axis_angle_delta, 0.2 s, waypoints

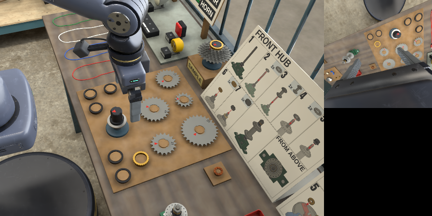R 405 -216 280, 0 0 -100, 0 100 0, 110. Base. Camera 280 -681 828, 27 58 -77, 94 -34 7

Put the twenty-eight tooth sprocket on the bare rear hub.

position: 0.1 0.0 0.0; rotation: 0.75 -0.66 0.04 0.1
base: 1.4 4.1 2.1
